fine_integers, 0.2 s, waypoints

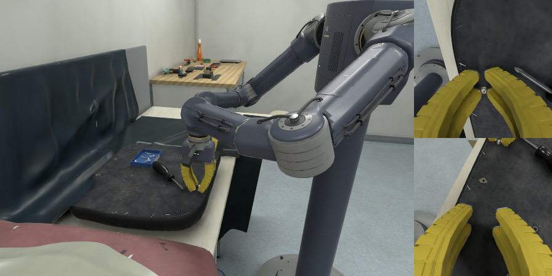R 521 3 95, 1 77 -64, 100 1 2, 30. L 548 219 79, 2 4 -100, 97 -24 0, 6. Camera 548 957 563, -3 -92 -39, -100 3 1
52093,302,9523,-16854,-17209,-8180,3050,54816,21906,7938,-24530,-19206,-629,625

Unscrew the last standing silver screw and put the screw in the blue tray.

52074,299,8939,-16905,-17153,-8068,2989,53920,22141,7538,-18704,-24648,-486,576
